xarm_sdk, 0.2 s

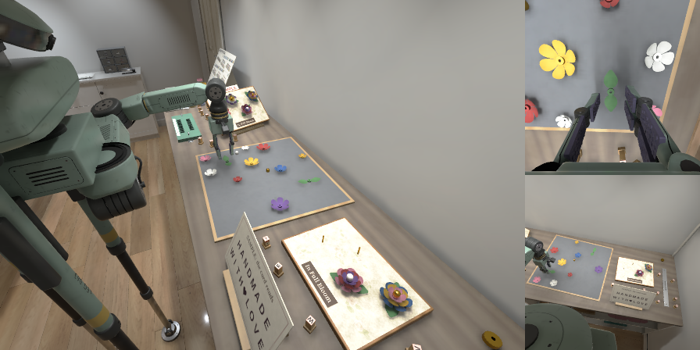R 562 284 917, 0 0 -100, -100 2 0, 40. Base. Camera 397 -567 1406, 29 76 -58, 92 -38 -4
arm.set_servo_cartesian([562.5, 284.1, 916.9, 179.8, 0.0, -91.3])
arm.set_gripper_position(286)
base.move(0.0, 0.0, 0.0)

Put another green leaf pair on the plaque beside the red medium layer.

arm.set_servo_cartesian([562.6, 283.8, 914.0, 179.8, 0.1, -91.3])
base.move(-0.1, 0.1, 0.0)
